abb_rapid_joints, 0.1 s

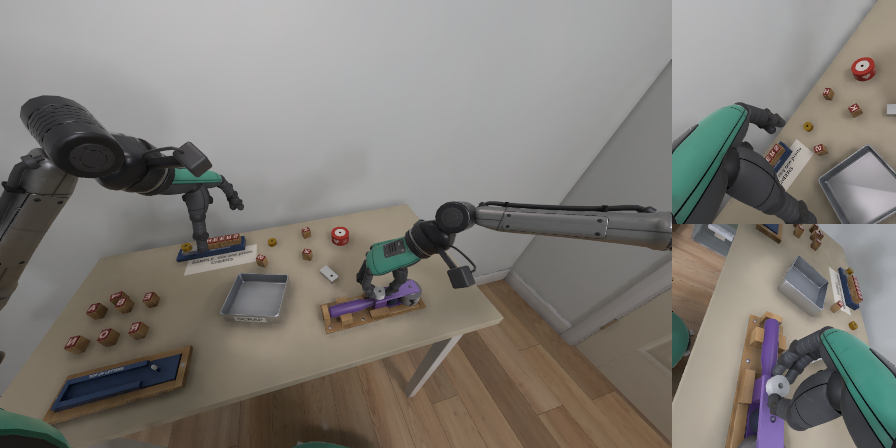R joints 106 41 -114 105 119 -42 -48, 433 -30 64, -1 -1 -100, -8 100 -1, 18, tips 16 31 124, 24 65 125, 5 64 124, -10 43 56, -22 41 51. L joints 29 57 3 135 57 -102 36, 430 282 224, 0 0 -100, -100 0 0, 96, tips 15 12 123, 23 -106 124, 6 -106 125, -10 -40 67, -22 -39 60. Torso joints 231. Base. Camera 150 14 490, 75 13 -65, 16 -99 -2
T_ROB_R: MoveAbsJ [105.9,40.8,-113.7,104.8,119.4,-42.3,-48.0], vmax, fine, tool0;
T_ROB_R: g_MoveTo 18.3;
T_ROB_R: Set_thumb [15.5,31.1,123.7];
T_ROB_R: Set_index [23.7,64.6,125.0];
T_ROB_R: Set_middle [5.5,64.3,124.3];
T_ROB_R: Set_ring [-10.1,43.3,56.0];
T_ROB_R: Set_little [-21.8,41.4,51.0];
T_ROB_L: MoveAbsJ [28.7,56.9,3.2,135.0,56.7,-101.7,35.7], vmax, fine, tool0;
T_ROB_L: g_MoveTo 96.0;
T_ROB_L: Set_thumb [15.2,12.3,123.0];
T_ROB_L: Set_index [23.2,-105.6,124.3];
T_ROB_L: Set_middle [6.0,-106.2,125.3];
T_ROB_L: Set_ring [-9.9,-39.8,66.5];
T_ROB_L: Set_little [-21.6,-39.4,59.8];
Set_torso [230.9];
Set_base [0.0,0.0,0.0];

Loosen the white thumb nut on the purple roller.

T_ROB_R: MoveAbsJ [99.3,33.3,-105.7,91.3,128.0,-64.2,-79.5], vmax, fine, tool0;
T_ROB_R: g_MoveTo 3.3;
T_ROB_R: Set_thumb [15.6,41.3,120.7];
T_ROB_R: Set_index [22.9,59.3,123.6];
T_ROB_R: Set_middle [5.5,59.8,122.5];
T_ROB_R: Set_ring [-10.1,43.8,55.3];
T_ROB_R: Set_little [-21.1,40.6,51.1];
T_ROB_L: MoveAbsJ [28.8,56.9,3.2,134.9,56.8,-101.7,35.6], vmax, fine, tool0;
T_ROB_L: Set_thumb [15.1,12.0,123.1];
T_ROB_L: Set_index [22.6,-105.7,124.2];
T_ROB_L: Set_middle [5.5,-106.2,125.3];
T_ROB_L: Set_ring [-10.1,-39.8,67.0];
T_ROB_L: Set_little [-21.4,-39.5,59.8];
Set_torso [230.0];
Set_base [0.0,0.2,0.0];
